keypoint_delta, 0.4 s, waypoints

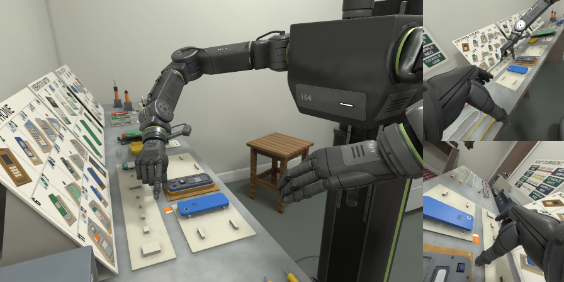R -124 311 549, 7 94 -32, 0 -32 -95, 60, tips 13 -10 103, 13 88 104, 5 37 62, -9 34 56, -18 32 50. L 151 217 363, -13 91 40, 97 21 -14, 81, tips 13 10 103, 18 -89 104, 3 -90 105, -11 -90 102, -24 -88 86. Base. Camera 353, -1 34 94, 100 3 0

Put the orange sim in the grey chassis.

R497517476504492510527523562t500520488i500482489m500500500r500500501l499500500 L500500500 B500500500
